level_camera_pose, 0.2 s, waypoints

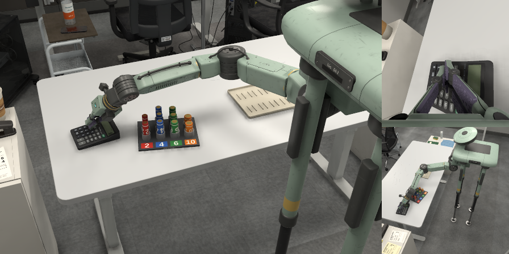R -366 912 1232, -63 73 27, 74 45 50, 0. Base. Camera 956, -1 61 80, 100 1 0
R408728558437573527574545550000 B500500500

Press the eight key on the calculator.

R407726556437573526574545550000
